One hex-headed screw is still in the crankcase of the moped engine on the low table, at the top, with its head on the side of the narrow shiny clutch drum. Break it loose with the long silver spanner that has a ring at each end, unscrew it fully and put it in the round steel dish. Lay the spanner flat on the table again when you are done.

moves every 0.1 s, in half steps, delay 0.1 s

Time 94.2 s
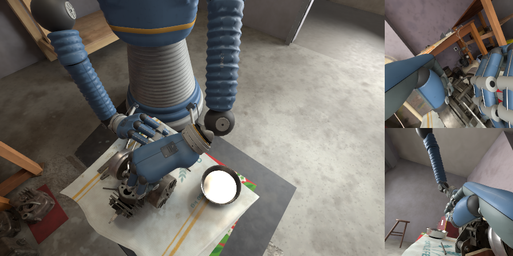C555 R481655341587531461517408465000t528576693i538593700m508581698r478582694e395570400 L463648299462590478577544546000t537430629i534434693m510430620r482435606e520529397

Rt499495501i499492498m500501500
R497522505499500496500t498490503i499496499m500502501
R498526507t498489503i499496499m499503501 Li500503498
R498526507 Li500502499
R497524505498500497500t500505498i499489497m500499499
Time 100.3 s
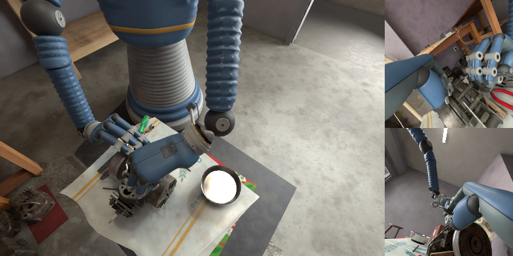C555 R457649334587521456515402484000t527564695i537581699m507579696r478581694e384575402 L463648299462590479578544545000t537430629i534434694m510430620r482435606e520529397

Ri499482493m500497499 Li500502499
Rt503524491i499482493m500497499
Rt502514495i500490496m500498499
R499498496501498502500t500501500i500499500m500501500
R500494497t500499500i500502500m500502500r500502500 Li500501499
R502490499502496503500t500498499i500503499m500504500r500503500
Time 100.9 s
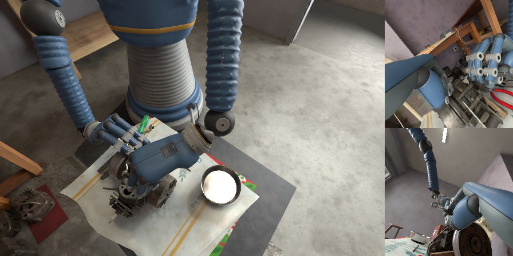C555 R457649334588521456515403484000t526562696i537581700m508577696r478581694e384575402 L463648299462590479578544545000t537430629i534434694m510430620r482435606e520529397

R503492508504494505500t500498499i500505500m500505500r500504500
R505492516505492503500t500493500i500516502m500512501r500510500
R504496528507490505500t501490501i500513500m500513502r500511499 Li500502499
R502496532507488502500t501489502m500511503r500511500 Li500503499
R499500528507488502500t501491502m500506502
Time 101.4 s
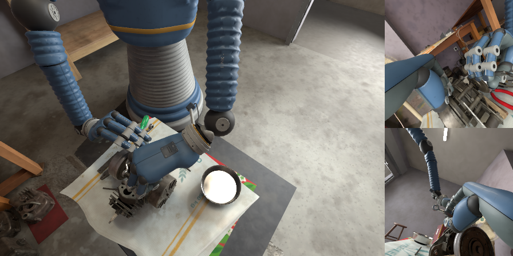C555 R458647336588524460519403482014t526552697i537594700m508590697r478591693e384568397 L463648299462590478577544545000t537430629i534434693m510430620r482435606e520529397

Ri500501500 Li500504499
hold
Rm499501500 Li500503498
R499504498t500502500 Li500503498
Li500502499
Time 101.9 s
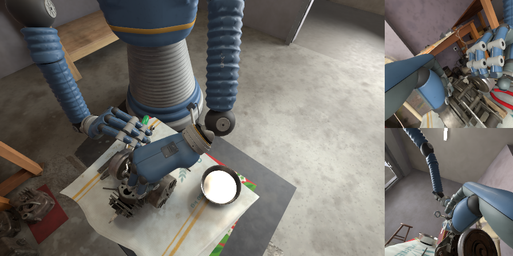C555 R459646340590527465521404480028t527543699i537597699m507596699r478597694e385565396 L463648299462590479578544545000t536431629i534434694m510430620r482435606e520529397

Rt500504499
Rt500504499
R495504494500498500500t500504499
R489504486497496500500 Li500501499
R480504478496492498500t500503499
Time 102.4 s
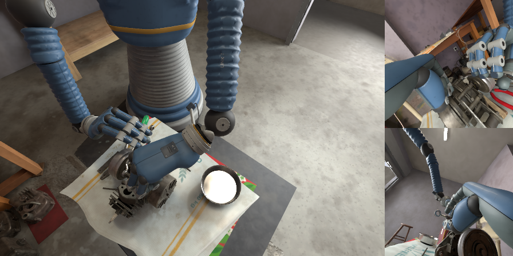C555 R458646340590526466521404480025t527546698i537597699m507597699r478597694e384565396 L463648299462590479578544545000t537430629i534434694m510430620r482435606e520529397

R475504471496490498500t500503500
R472506468496492498500
R474506470496494498500
R480506478
R487506487499500498500 Li500502499
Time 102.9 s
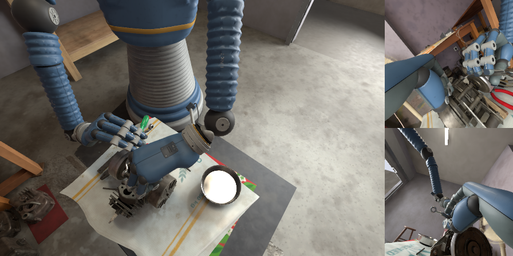C555 R454646336593524471521403485023t527548698i537597699m507597699r478597694e381572400 L463648299462590478577544546000t537430629i534434693m510430620r482435606e520529397

hold
Li500503499
Rt499501499
hold
R499504498502500499500
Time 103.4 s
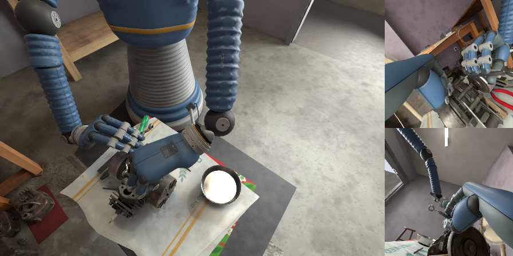C555 R453646334593524471520403485022t527548698i537597699m507597699r478597694e380575402 L463648299462590479577544546000t537430629i534434694m510430620r482435606e520529397

R497504502503500495500
R495506507504498492500
R494510512503498490500
R495510509501498492500t500500501i500496500m500495500r500495500 Li500502499
R495512507501500492500
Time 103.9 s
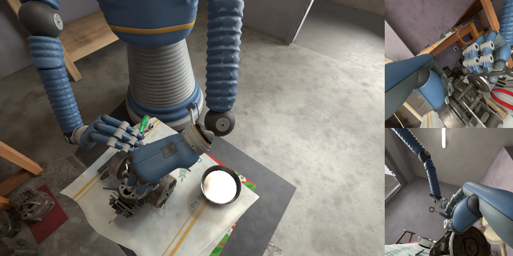C555 R452646336594520473516403484023t526548697i537597699m507597699r478597694e380577404 L463648299462590479578544545000t537430629i534434694m510430620r482435606e520529397

R497514502i500496500m500495500r500495500
R497514500i500496500m500495500r500495500
R497514500i500496500m500495500r500495500
Rt501501499i500496500m500495500r500495500 Li500501499
Ri500496500m500496500r500496500
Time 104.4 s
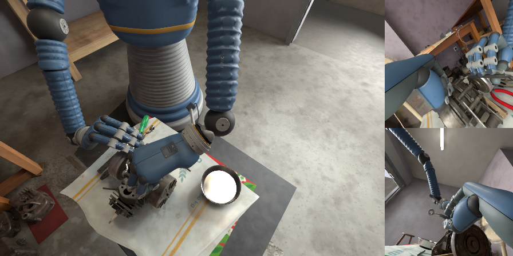C555 R452648337595518473514402484016t526547699i537590699m507588700r478588694e379583408 L463648299462590479577544545000t537430629i534434694m510430620r482435606e520529397

Ri500496500r500497500
Rt501507499i500499499r500496500
Rt502518496i500494497m501496498 Li500502499
Rt503529492i499489495m501493496r501496498 Li500503499
Rt503531490i499487495m501491495r501493497
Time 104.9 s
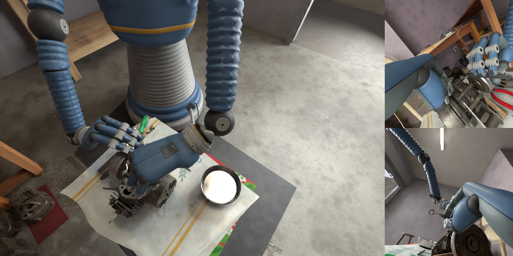C555 R452648337594518472514402484009t527550698i537584698m507586700r478585695e379584409 L463648299462590478577544546000t537430629i534434693m510430620r482435606e520529397

Rm501490495 Li500504499
Rt502530490i500486495m501489495r501494497
R500508497r501493497
R506510498500506500500r501494497 Li500503498
R509512498498510501500 Li500503498
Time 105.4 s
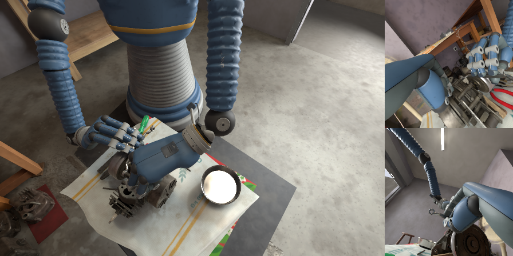C555 R452648337595518473514402485007t527551698i538584699m507585700r478585694e379584409 L463648299462590479578544545000t536431629i534434694m510430620r482435606e520529397

R512512499498514501500 Li500501499
R510510500500512503500
R507510499501512502500
R503506500
R500506500502506499500
